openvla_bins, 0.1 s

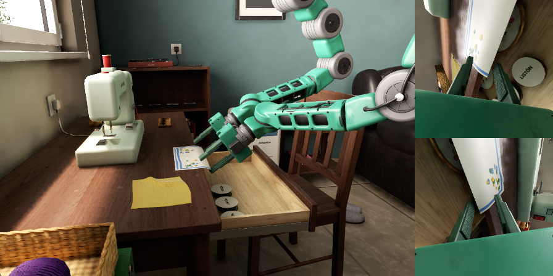R -32 36 1056, -79 61 6, -59 -74 -31, 43. L -6 84 888, -79 61 6, 60 74 31, 43. Base. Camera 436, -2 -96 -28

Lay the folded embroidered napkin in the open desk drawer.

127 128 128 128 128 128 98 126 127 127 128 128 128 99 128 128 128
